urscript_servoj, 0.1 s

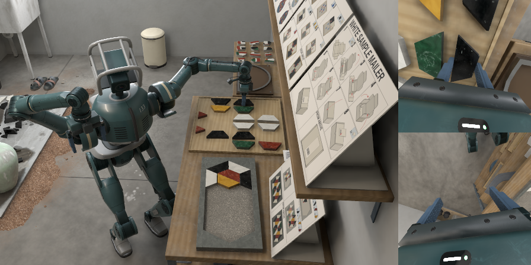R joints -6 137 44 97 -36 107 -142, 320 -266 1161, 0 0 -100, 0 100 0, 110. L joints 82 125 -80 88 95 -94 11, 118 686 870, 1 -1 -100, -74 67 -1, 49. Torso joints 255. Base. Camera 1554 -581 2130, -66 44 -61, 57 82 -3
servoj([-0.1075, 2.3968, 0.7593, 1.6906, -0.6292, 1.8708, -2.4844]) # right
rq_move(0) # right
servoj([1.4294, 2.1885, -1.3917, 1.5407, 1.6616, -1.6372, 0.1996]) # left
rq_move(143) # left
set_torso([0.255])
set_base([0.000, 0.000, 0.0000])

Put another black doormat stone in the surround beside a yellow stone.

servoj([-0.1072, 2.3957, 0.7588, 1.6912, -0.6298, 1.8707, -2.4847]) # right
servoj([1.4160, 2.1862, -1.3474, 1.5343, 1.6682, -1.6706, 0.2002]) # left
rq_move(165) # left
set_base([0.000, 0.000, 0.0003])
